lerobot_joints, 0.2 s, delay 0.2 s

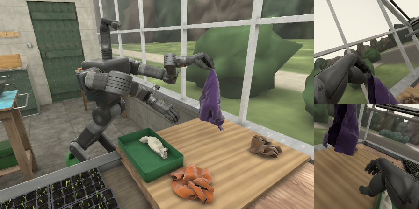R joints 101 29 -120 129 -156 87 -36, 458 -75 920, 38 25 -89, 88 -40 26, 50, tips 15 14 124, 21 79 125, 4 80 125, -13 79 122, -28 82 109. L joints 79 5 -59 90 -17 -96 74, 641 27 1194, 78 12 -62, -54 -37 -75, 0, tips 15 -41 125, 22 -53 126, 4 -52 125, -13 -47 122, -28 -49 109. Torso joints 281. Base. Camera 743 -998 1379, -35 86 -36, 93 37 -4
{"right_j1.pos": 100.8, "right_j2.pos": 28.9, "right_j3.pos": -120.0, "right_j4.pos": 129.2, "right_j5.pos": -156.0, "right_j6.pos": 87.2, "right_j7.pos": -35.7, "right_grip.pos": 52, "right_thumb_x.pos": 14.7, "right_thumb_y.pos": 14.2, "right_thumb_z.pos": 124.2, "right_index_x.pos": 21.2, "right_index_y.pos": 79.3, "right_index_z.pos": 125.2, "right_middle_x.pos": 4.0, "right_middle_y.pos": 79.6, "right_middle_z.pos": 125.2, "right_ring_x.pos": -12.5, "right_ring_y.pos": 79.4, "right_ring_z.pos": 121.8, "right_little_x.pos": -27.7, "right_little_y.pos": 81.5, "right_little_z.pos": 109.5, "left_j1.pos": 79.0, "left_j2.pos": 5.0, "left_j3.pos": -58.6, "left_j4.pos": 89.7, "left_j5.pos": -16.7, "left_j6.pos": -95.6, "left_j7.pos": 74.1, "left_grip.pos": 0, "left_thumb_x.pos": 15.1, "left_thumb_y.pos": -40.6, "left_thumb_z.pos": 124.9, "left_index_x.pos": 22.0, "left_index_y.pos": -52.6, "left_index_z.pos": 126.0, "left_middle_x.pos": 4.5, "left_middle_y.pos": -51.5, "left_middle_z.pos": 125.5, "left_ring_x.pos": -12.7, "left_ring_y.pos": -47.1, "left_ring_z.pos": 121.6, "left_little_x.pos": -27.9, "left_little_y.pos": -49.0, "left_little_z.pos": 109.3, "t1.pos": 280.8, "forward.pos": 0.0, "left.pos": 0.0, "turn_left.pos": 0.0}

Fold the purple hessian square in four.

{"right_j1.pos": 95.6, "right_j2.pos": 26.8, "right_j3.pos": -117.6, "right_j4.pos": 128.8, "right_j5.pos": -159.2, "right_j6.pos": 95.8, "right_j7.pos": -24.6, "right_grip.pos": 52, "right_thumb_x.pos": 14.7, "right_thumb_y.pos": 14.2, "right_thumb_z.pos": 124.2, "right_index_x.pos": 21.1, "right_index_y.pos": 79.3, "right_index_z.pos": 125.1, "right_middle_x.pos": 4.0, "right_middle_y.pos": 79.7, "right_middle_z.pos": 125.1, "right_ring_x.pos": -12.5, "right_ring_y.pos": 79.5, "right_ring_z.pos": 121.8, "right_little_x.pos": -26.8, "right_little_y.pos": 80.9, "right_little_z.pos": 109.3, "left_j1.pos": 79.1, "left_j2.pos": 4.1, "left_j3.pos": -55.1, "left_j4.pos": 89.5, "left_j5.pos": -12.9, "left_j6.pos": -99.8, "left_j7.pos": 75.0, "left_grip.pos": 0, "left_thumb_x.pos": 15.9, "left_thumb_y.pos": -52.6, "left_thumb_z.pos": 120.8, "left_index_x.pos": 20.7, "left_index_y.pos": -44.3, "left_index_z.pos": 122.9, "left_middle_x.pos": 4.7, "left_middle_y.pos": -48.0, "left_middle_z.pos": 123.8, "left_ring_x.pos": -12.0, "left_ring_y.pos": -46.5, "left_ring_z.pos": 121.7, "left_little_x.pos": -27.6, "left_little_y.pos": -49.4, "left_little_z.pos": 109.2, "t1.pos": 281.6, "forward.pos": -0.1, "left.pos": -0.1, "turn_left.pos": 0.0}
